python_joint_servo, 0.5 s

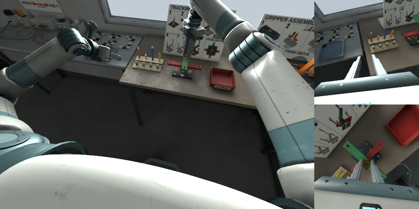R joints 85 -2 -68 38 -111 99 92, 784 -8 129, 0 0 -100, -81 -58 0, 29. L joints 39 66 -33 126 -131 74 43, 638 384 149, 71 -7 -70, -10 -99 0, 42. Torso joints 655. Base. Camera 125 19 567, 52 12 -84, 23 -97 0
right.servo_j([1.488, -0.041, -1.192, 0.671, -1.932, 1.734, 1.614])
right.gripper.move(0.029)
left.servo_j([0.686, 1.145, -0.582, 2.197, -2.289, 1.283, 0.745])
left.gripper.move(0.042)
torso.move(0.655)
base.move(0.000, 0.000, 0.000)

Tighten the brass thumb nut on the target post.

right.servo_j([1.477, -0.058, -1.136, 0.651, -1.988, 1.754, 2.755])
right.gripper.move(0.023)
left.servo_j([0.685, 1.146, -0.582, 2.196, -2.289, 1.281, 0.744])
